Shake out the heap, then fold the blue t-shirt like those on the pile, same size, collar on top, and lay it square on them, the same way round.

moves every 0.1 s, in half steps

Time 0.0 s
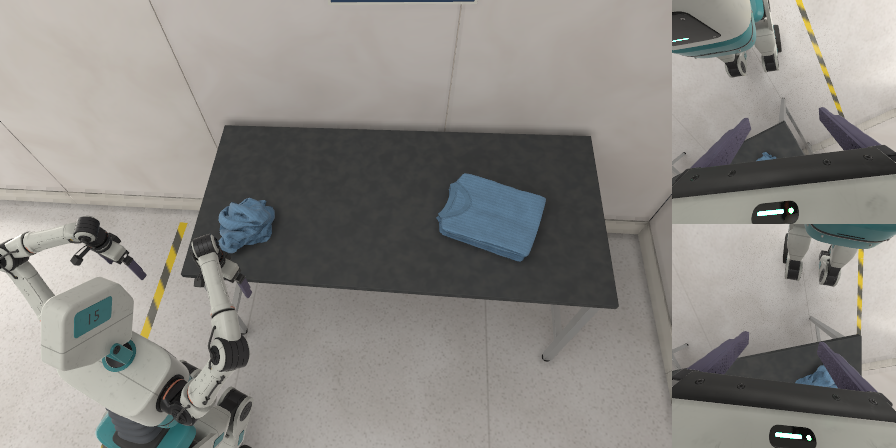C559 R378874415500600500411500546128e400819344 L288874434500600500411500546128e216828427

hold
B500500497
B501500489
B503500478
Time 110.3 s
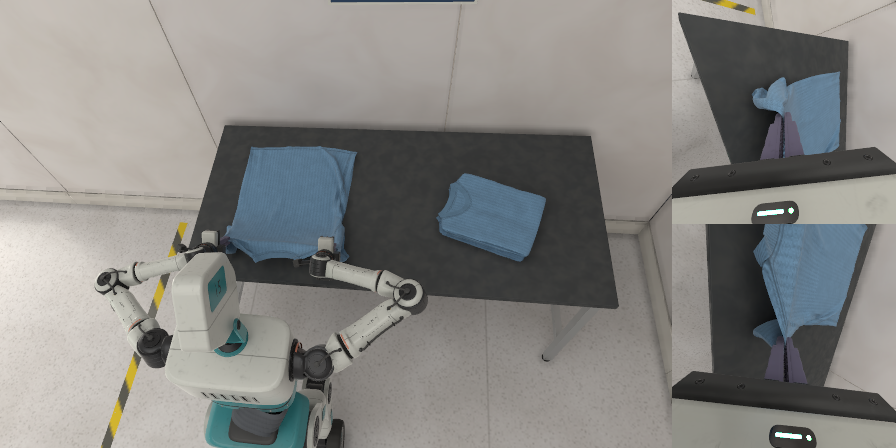C559 R458905461507576564509436576003e518838385 L360905473508576565509435576004e282865417

R493546442488500501500 L493546442487500502500
R493544447491500501500 L493546447489500502500
R496544450491500501500 L494544451491500501500e489508488
R495542453491500501500 L493542454491500501500
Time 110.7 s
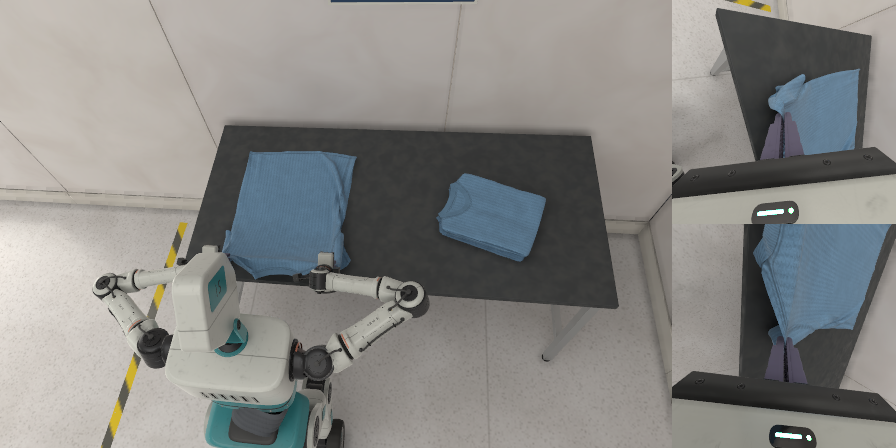C559 R456914449507581559509441580003e520841384 L358914461507581559509441580004e280868414

R494542456491500501500 L494542456491500501500
R494542458491500501500 L496542457491500501500
R496536464493500500500 L496536464494500502500
R498520479496500501500 L497520481496500501500
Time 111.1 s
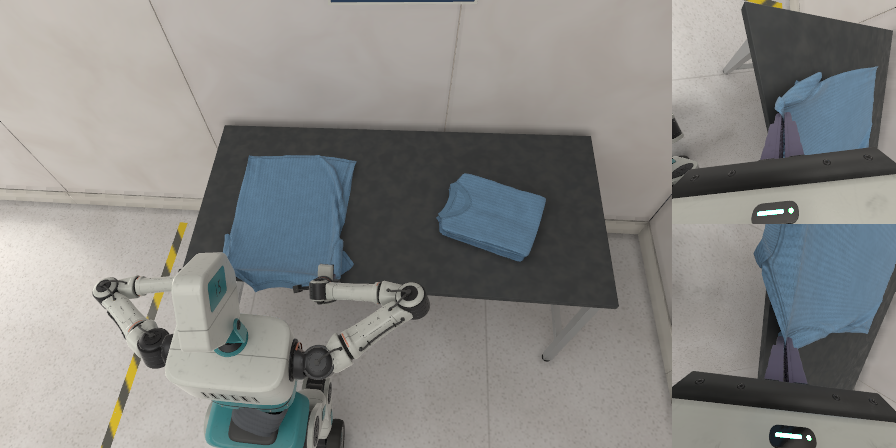C559 R455923441506584554510445583003e520845385 L357923453506584555510445583004e278872411

hold
R500500500 L500500500
hold
hold
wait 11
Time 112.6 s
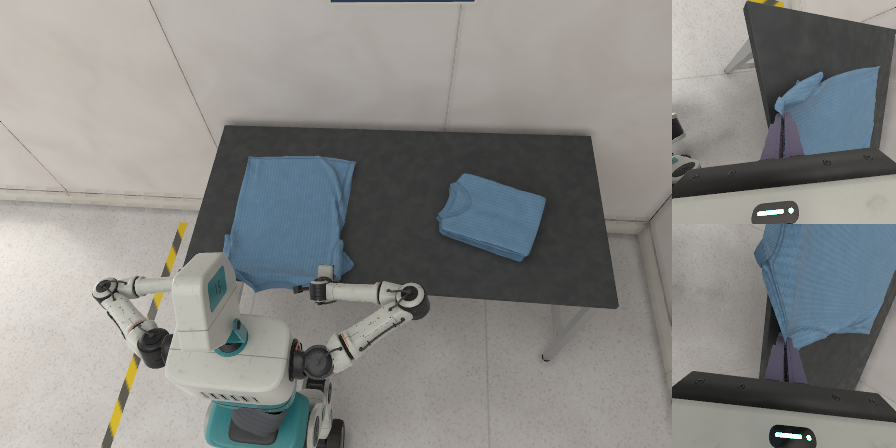C559 R455923441506584554510446583003e520845385 L357923453507584554510446583004e278872411

R502468513499498498500 L502470513499502503500
R502438525501496497500 L504438524499504503500
R503430529501496497500e496458491 L504428531501504502500
R504432531499496496500e494462494 L504432531502504503500e510464515
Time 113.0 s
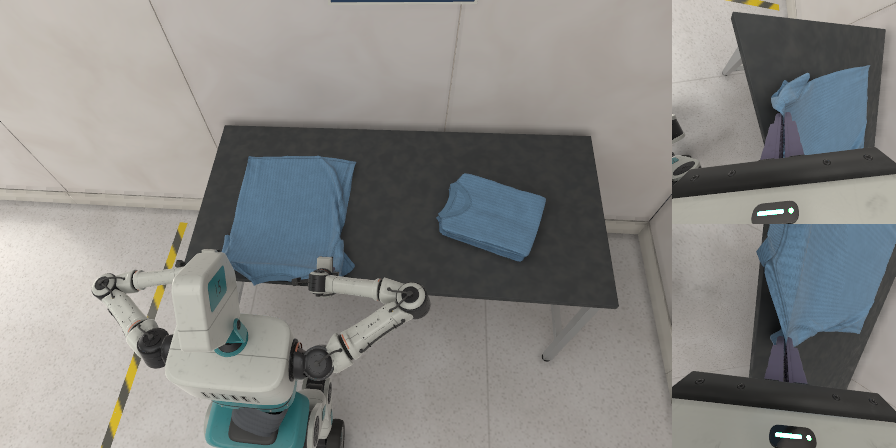C559 R456912445506584554507445584003e520839383 L358912457507584554513446583004e279867414

R503434534499496496500e495470496 L505434533501504504500e514464517
R504438536501496497500e493472497 L506436534501504504500e515468519
R503438537501496497500 L504438536502504503500
R503438537501494497500 L503440537502504503500
